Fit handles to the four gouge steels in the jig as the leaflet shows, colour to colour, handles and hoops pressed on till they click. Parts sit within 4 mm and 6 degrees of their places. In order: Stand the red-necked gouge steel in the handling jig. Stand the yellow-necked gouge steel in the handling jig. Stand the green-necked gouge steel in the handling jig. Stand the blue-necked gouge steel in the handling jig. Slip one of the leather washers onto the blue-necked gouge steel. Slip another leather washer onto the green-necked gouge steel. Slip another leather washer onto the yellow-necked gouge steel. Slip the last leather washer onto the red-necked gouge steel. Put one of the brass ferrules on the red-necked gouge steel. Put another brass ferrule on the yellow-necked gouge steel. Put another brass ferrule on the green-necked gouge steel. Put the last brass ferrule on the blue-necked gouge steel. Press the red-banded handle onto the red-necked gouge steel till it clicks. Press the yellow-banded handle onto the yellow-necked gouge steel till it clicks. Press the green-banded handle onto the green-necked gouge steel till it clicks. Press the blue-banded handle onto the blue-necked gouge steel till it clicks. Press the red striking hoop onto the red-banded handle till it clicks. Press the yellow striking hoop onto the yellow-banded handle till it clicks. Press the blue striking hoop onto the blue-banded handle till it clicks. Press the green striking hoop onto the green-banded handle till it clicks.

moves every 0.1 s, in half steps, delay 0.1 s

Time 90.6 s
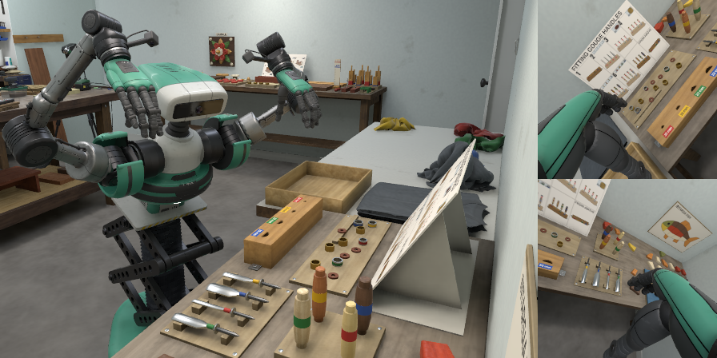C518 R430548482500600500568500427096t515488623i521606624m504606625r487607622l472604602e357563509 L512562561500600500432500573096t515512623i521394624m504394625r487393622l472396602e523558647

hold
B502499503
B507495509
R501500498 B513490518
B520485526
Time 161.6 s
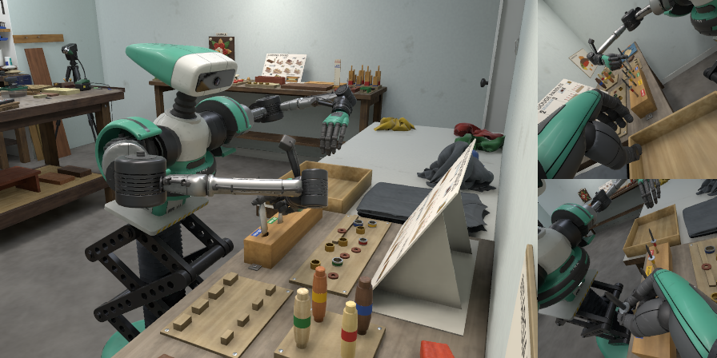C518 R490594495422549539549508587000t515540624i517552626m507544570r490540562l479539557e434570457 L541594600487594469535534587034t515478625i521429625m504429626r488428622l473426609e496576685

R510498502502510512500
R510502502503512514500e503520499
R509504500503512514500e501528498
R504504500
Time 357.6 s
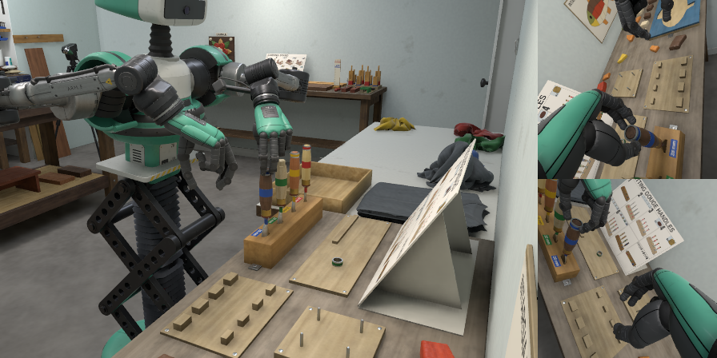C518 R467567448501600499599499514034t515522625i524571626m506571626r490541566l479539559e364534464 L494575495501600500477500597020t515471625i524436626m506435626r490460564l479461558e513543599

Lt500493498i499503499m500503499
L501500498t501483495i498507498m499506497r500499498l500499498
Lt502476492i498510496m499509495r500500497l501500497
L500500500i498511496r500500497l501500497
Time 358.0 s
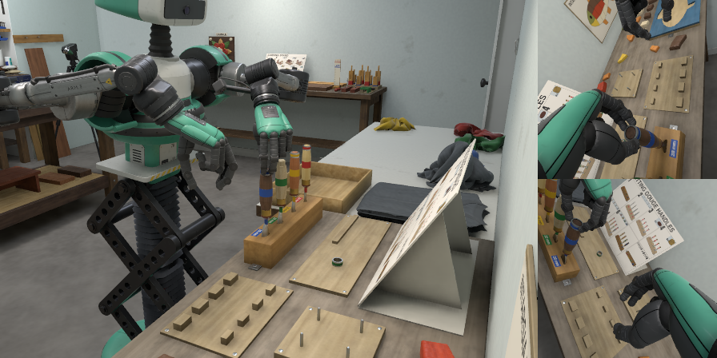C518 R467567448501600499599499514034t515522625i524571626m506571626r490541566l479539559e364534464 L494575494501600500477500597017t515469625i524437626m506436625r490459564l479461558e512543598

L499508502t502477492i498512496m500511496r500500497l501500497
L499518502t502476491i498513496m500511496r500500497
L500526500t503474490i498514495m500512495r500500497l500500498
L500532500501500498500r500500497l500500498
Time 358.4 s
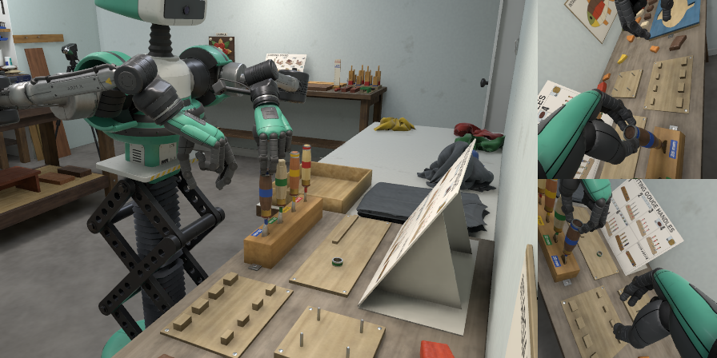C518 R467566449501600499599499514034t515522625i524571626m506571626r490541566l479539559e364534464 L494576495501600499477501597016t515468624i524437625m506437625r490460561l479461555e513544599

L502526501l500499498
L502518501r500499497l500499498
L502508501t503473489
L502498501t503472489m499512495l500499499
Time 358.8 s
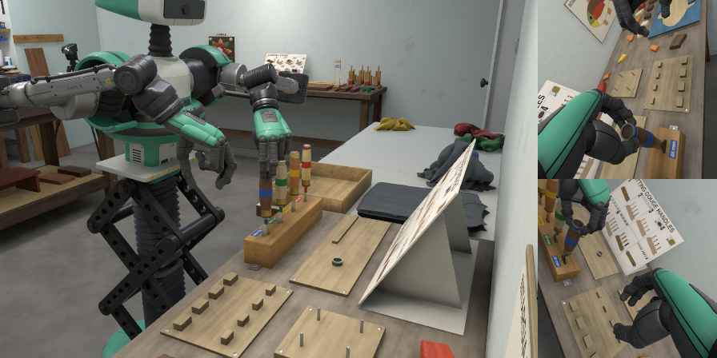C518 R467567449501600499599499514034t515522625i524571626m506571626r490541566l479539559e364534464 L494577495502600499477501597016t515469624i524438625m506437625r490459557l479460552e513545599

L502496501r499499499l500499499
L500498500t503473489
hold
Lt503475491i498513496m501511496r500498499l500499499
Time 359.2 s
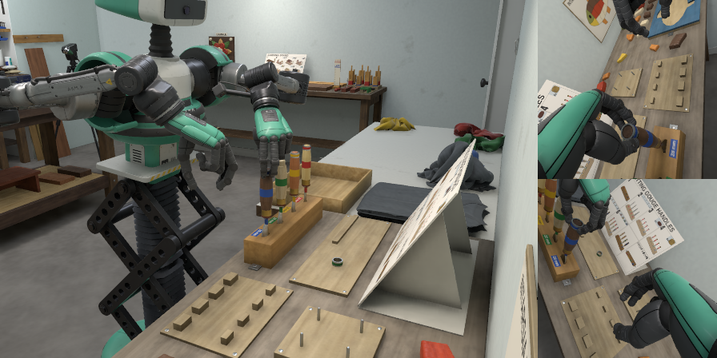C518 R467567448501600499599499514034t515522625i524571626m506571626r490541566l479539559e364534464 L494577494501600500477501597016t515468624i524437625m505437625r490458557l478459551e513544599

hold
hold
L501500498501500503500t501487496i498507498m499506498r500501500
L503498499t500499500i499500500m499500500l500501501
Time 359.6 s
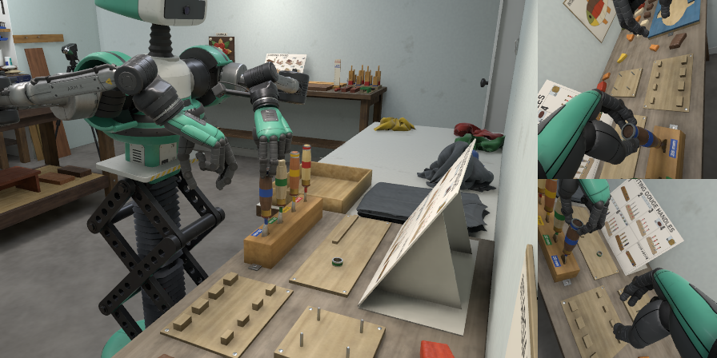C518 R467567448501600499599499514034t515522625i524571626m506571626r490541566l479539559e364534464 L494577494501600500477500597016t515469625i525437626m506437625r490457556l478458550e512544598

L502490501t500501500i500499500m499499500
L502482501t500501500i500498500m500498500
L500478500t500501500i500498500m500498500
L498480499t500502500i500497500m500498500
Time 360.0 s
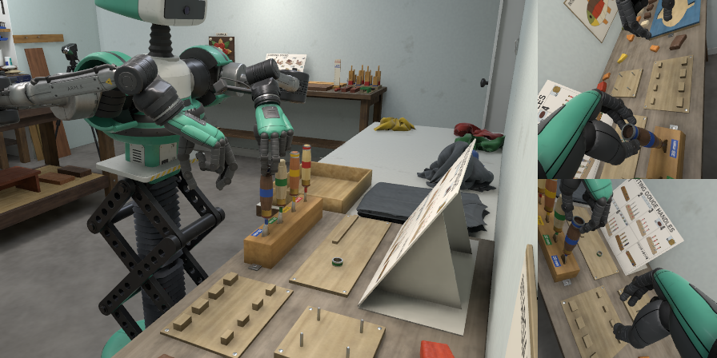C518 R467567448501600499599499514034t515522625i524571626m506571626r490541566l479539559e364534464 L494574494500600500477500597021t515471625i525435626m505434625r490458556l478459551e512543598

Lt500503500m500498500
Lr500500501
Li499500500m501500500r500500503l500500503
Lr500501503l501501503
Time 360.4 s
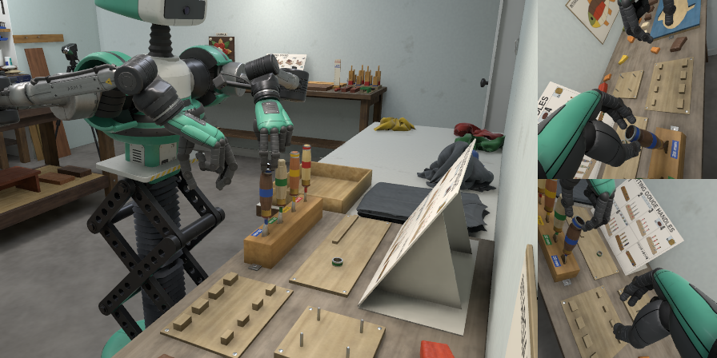C518 R467567448501600499599499514034t515522625i524571626m506571626r490541566l479539559e364534464 L494573494500600500477500597026t515474625i525433626m506432625r490458557l478459552e512543598

Lr500502506l501501506
Lr500501505l501501504
Ll500500503
Lr500500502l500500502
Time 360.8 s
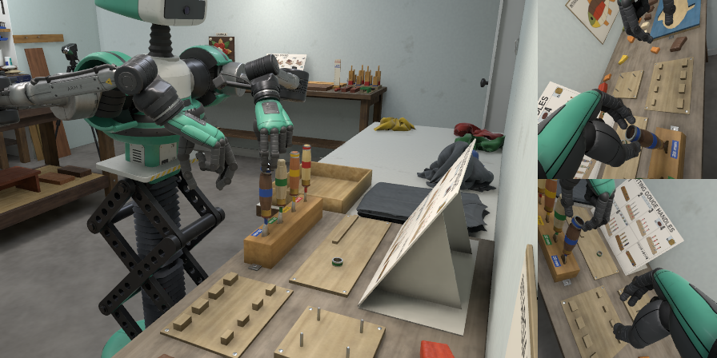C518 R467567448501600499599499514034t515522625i524571626m506571626r490541566l479539559e364534464 L494573494500600500477500597026t515474625i524433626m506433625r490459564l478460558e512543598

Lr500500502
L500494500r500500502
L500482500
L501478498l501501501
L500486491
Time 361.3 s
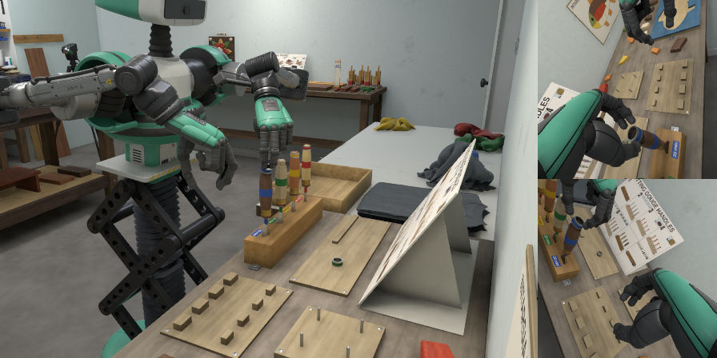C518 R467567448501600499599499514034t515522625i524571626m506571626r490541566l479539559e364534464 L494570494500600500477500597026t515474625i524433626m506433625r490459566l478461559e512542597

L497496486
L498500484
L499502487
L499502493
